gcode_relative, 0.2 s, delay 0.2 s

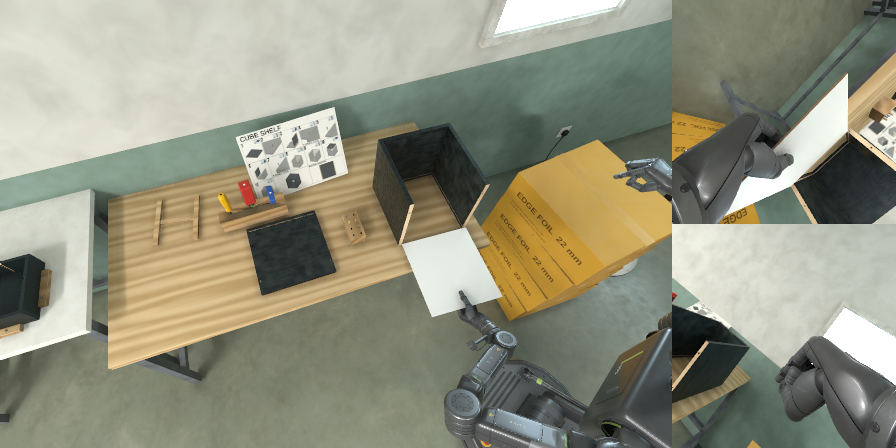R 419 -450 1181, 71 0 -70, 70 0 71, 0, tips 21 44 80, 18 48 125, 6 43 75, -10 40 66, -23 39 60. L 535 -10 773, 86 -48 19, -26 -8 96, 0, tips 16 -41 124, 21 -54 125, 4 -51 125, -12 -47 120, -27 -50 108. Base. Camera 522 613 2033, 38 -35 -86, -69 -72 -2

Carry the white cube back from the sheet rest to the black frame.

T2 G91 G1 X1.2 Y1.0 Z0.2 A0.2 B-0.2 C0.0 S0.0
